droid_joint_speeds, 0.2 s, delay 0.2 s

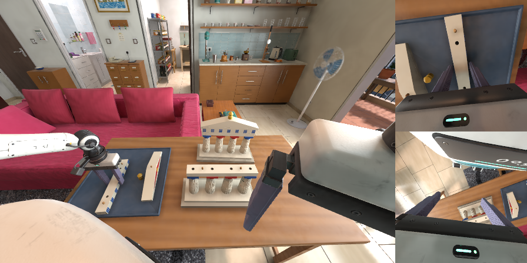R joints 115 23 -71 122 -54 101 -74, 248 -60 374, 0 0 -100, 1 100 0, 128. L joints 74 102 -105 105 -95 60 -143, 262 549 30, 0 0 -100, -54 84 0, 52. Torso joints 392. Base. Camera 146 42 594, 69 38 -61, 48 -88 0

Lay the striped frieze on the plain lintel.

[0.00, 0.00, 0.00, 0.00, 0.00, 0.00, 0.00, 0.00, 0.00, -0.02, 0.00, 0.00, 0.00, 0.00, 0.01, 0.82, 0.000, 0.000, 0.000, 0.00]
